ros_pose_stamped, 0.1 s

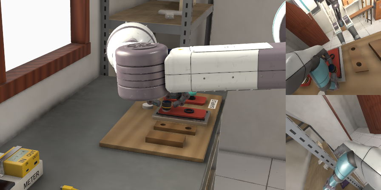R 467 -582 415, 65 -65 -39, -73 -68 -10, 119, tips 21 -14 152, 30 130 154, 6 130 155. L 526 -183 50, 1 1 -100, 99 17 1, 22, tips 24 -29 133, 25 -88 135, 9 -55 92. Camera 485 1124 535, 9 -94 -32, -99 -11 4
right_pose: {position: {x: 0.4672, y: -0.5819, z: 0.4148}, orientation: {x: 0.753, y: -0.358, z: 0.520, w: 0.183}}
right_gripper: {position: 0.1190}
right_thumb: {thumb_x: 0.0214, thumb_y: -0.0136, thumb_z: 0.1519}
right_index: {index_x: 0.0299, index_y: 0.1296, index_z: 0.1536}
right_middle: {middle_x: 0.0058, middle_y: 0.1303, middle_z: 0.1545}
left_pose: {position: {x: 0.5264, y: -0.1830, z: 0.0504}, orientation: {x: 0.645, y: 0.764, z: 0.009, w: 0.000}}
left_gripper: {position: 0.0224}
left_thumb: {thumb_x: 0.0239, thumb_y: -0.0286, thumb_z: 0.1328}
left_index: {index_x: 0.0254, index_y: -0.0880, index_z: 0.1352}
left_middle: {middle_x: 0.0088, middle_y: -0.0548, middle_z: 0.0924}

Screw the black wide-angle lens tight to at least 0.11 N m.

right_pose: {position: {x: 0.4666, y: -0.5821, z: 0.4148}, orientation: {x: 0.753, y: -0.359, z: 0.520, w: 0.184}}
right_thumb: {thumb_x: 0.0212, thumb_y: -0.0135, thumb_z: 0.1519}
right_middle: {middle_x: 0.0057, middle_y: 0.1302, middle_z: 0.1545}
left_pose: {position: {x: 0.5277, y: -0.1830, z: 0.0504}, orientation: {x: 0.453, y: 0.891, z: 0.001, w: 0.003}}
left_gripper: {position: 0.0227}
left_thumb: {thumb_x: 0.0236, thumb_y: -0.0281, thumb_z: 0.1327}
left_index: {index_x: 0.0255, index_y: -0.0881, index_z: 0.1345}
left_middle: {middle_x: 0.0088, middle_y: -0.0548, middle_z: 0.0926}
